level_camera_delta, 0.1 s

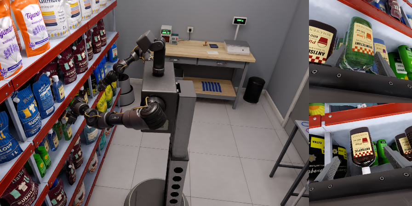R -448 1001 1605, -71 70 -1, 2 1 -100, 110. L -565 1043 1199, -54 83 -17, 16 -10 -98, 72. Base. Camera 1154, 2 56 82, 100 -4 0

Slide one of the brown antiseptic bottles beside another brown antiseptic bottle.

R501500500 L501499500500500500492 B500500500
